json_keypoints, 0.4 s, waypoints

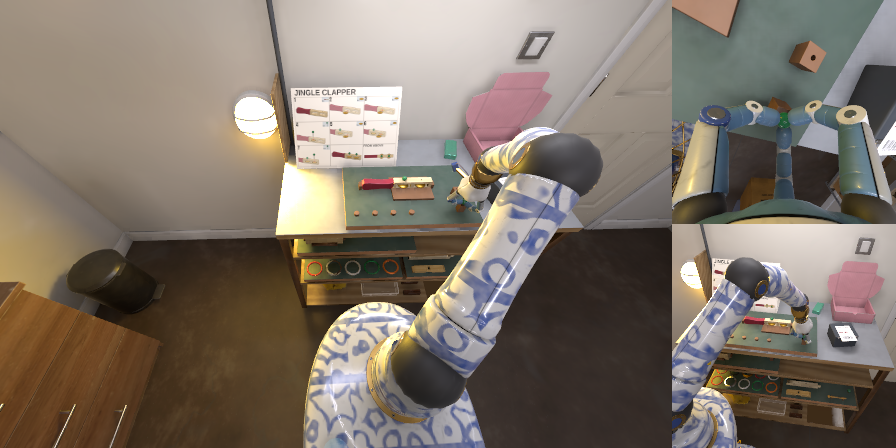R 564 -322 64, 26 -17 -95, -7 -98 16, 11, tips 0 -14 131, 12 7 132, -12 7 131. Base. Camera 13 147 724, 59 -3 -81, -5 -100 0
{"arm": {"points": [532.4, -301.7, 178.4, 564.7, -307.0, 61.9, 562.6, -337.8, 66.9], "thumb": [0.0, -13.6, 131.0], "index": [11.9, 6.8, 131.9], "middle": [-11.8, 6.7, 131.3]}, "base": [0.0, 0.0, 0.000]}

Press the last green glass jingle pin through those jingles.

{"arm": {"points": [532.4, -301.6, 213.0, 564.4, -312.5, 97.4, 563.0, -332.2, 100.6], "thumb": [0.0, -5.7, 127.0], "index": [-1.1, -0.2, 122.9], "middle": [0.7, -0.1, 123.0]}, "base": [-0.1, 0.0, 0.000]}
